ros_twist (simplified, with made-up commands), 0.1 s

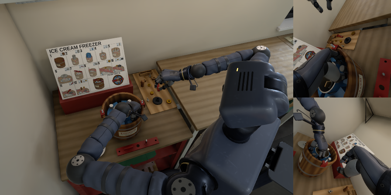R 450 -200 303, 35 24 -90, 74 52 43, 6, tips 15 32 125, 15 62 126, 6 44 74, -10 40 66, -22 39 59. L 482 -46 161, 0 -1 -100, -30 95 -1, 34, tips 15 -22 125, 24 -71 126, 7 -72 125, -10 -40 66, -22 -39 60. Base. Camera 105 395 1063, 36 -51 -78, -77 -64 6

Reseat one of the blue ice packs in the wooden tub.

right_twist: {linear: {x: 0.000, y: 0.000, z: 0.000}, angular: {x: 0.00, y: 0.00, z: 0.00}}
right_gripper: {position: 0.006}
right_thumb: {thumb_x: 0.000, thumb_y: 0.000, thumb_z: 0.000}
right_index: {index_x: 0.000, index_y: 0.000, index_z: 0.000}
right_middle: {middle_x: 0.000, middle_y: 0.000, middle_z: 0.000}
right_ring: {ring_x: 0.000, ring_y: 0.000, ring_z: 0.000}
right_little: {little_x: 0.000, little_y: 0.000, little_z: 0.000}
left_twist: {linear: {x: 0.004, y: 0.005, z: -0.001}, angular: {x: -0.04, y: -0.01, z: -0.04}}
left_gripper: {position: 0.040}
left_thumb: {thumb_x: -0.001, thumb_y: 0.013, thumb_z: 0.000}
left_index: {index_x: 0.000, index_y: -0.012, index_z: 0.000}
left_middle: {middle_x: 0.000, middle_y: -0.014, middle_z: 0.000}
left_ring: {ring_x: 0.000, ring_y: 0.000, ring_z: 0.000}
left_little: {little_x: 0.000, little_y: 0.000, little_z: 0.000}
cmd_vel: {linear: {x: 0.000, y: 0.000}, angular: {z: 0.00}}
